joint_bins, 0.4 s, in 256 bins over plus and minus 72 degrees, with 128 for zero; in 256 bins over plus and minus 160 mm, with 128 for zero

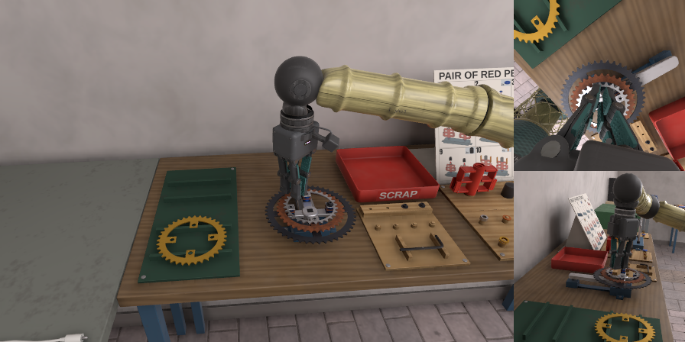R joints 105 28 96 100 105 100 -137, 697 6 117, 1 0 -100, 51 -86 1, 8. Torso joints 432. Camera 119 229 558, 81 -20 -55, -25 -97 -2

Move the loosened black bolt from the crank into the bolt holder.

135 146 119 135 132 125 146 0 127
